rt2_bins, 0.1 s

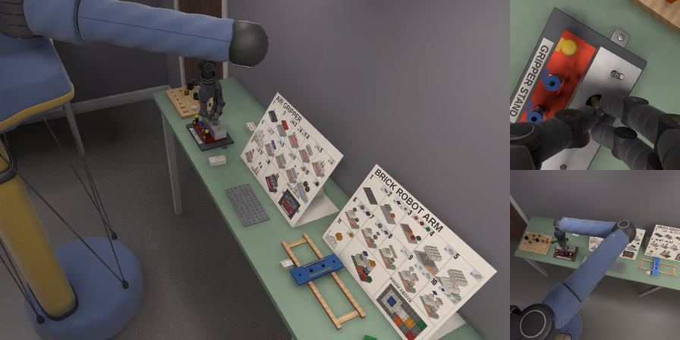R 665 -225 86, 12 9 -99, 98 13 13, 0, tips 0 -9 177, 15 14 179, -15 6 176. Base. Camera -207 -1364 1004, 54 54 -65, 73 -69 4

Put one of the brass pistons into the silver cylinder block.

0 128 128 128 128 128 128 255 128 126 129 128 131 129 128 129 128 128 128 128
